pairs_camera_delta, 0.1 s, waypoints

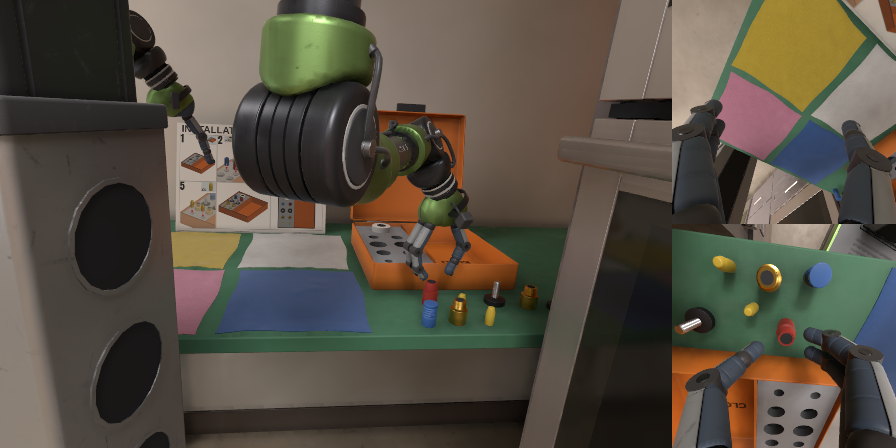R 184 83 723, -5 96 27, -95 4 -31, 44, tips 0 -31 146, 12 30 147, -12 30 146. L -341 -138 822, -5 96 28, 82 -11 55, 126, tips 0 75 145, 12 -74 147, -12 -74 147. Base. Camera 343, 5 -96 -27

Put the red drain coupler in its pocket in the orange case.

R: position x=-2 y=+31 z=+9 rotation rx=+0.0 ry=+0.1 rz=-0.1 grip=-1 thumb thumb_x=+0 thumb_y=+0 thumb_z=+0 index index_x=+0 index_y=+0 index_z=+0 middle middle_x=+0 middle_y=+1 middle_z=+0 | L: position x=+0 y=+0 z=+0 rotation rx=-0.2 ry=+0.0 rz=+0.3 | base forward=+0 left=+0 turn_left=+0.0
